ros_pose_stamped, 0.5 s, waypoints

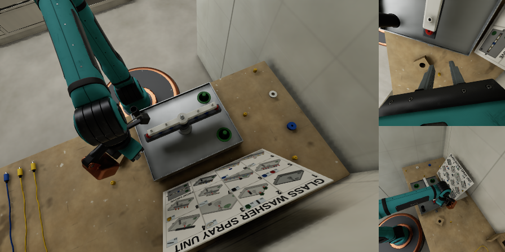R 539 50 150, 5 -8 -100, 80 61 -1, 35. Camera 725 220 712, -36 6 -93, 29 95 -6
pose: {position: {x: 0.5395, y: 0.0497, z: 0.1501}, orientation: {x: 0.444, y: 0.895, z: -0.024, w: 0.042}}
gripper: {position: 0.0355}

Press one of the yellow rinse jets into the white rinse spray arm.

pose: {position: {x: 0.5750, y: -0.0552, z: 0.0714}, orientation: {x: 0.308, y: 0.951, z: -0.004, w: 0.012}}
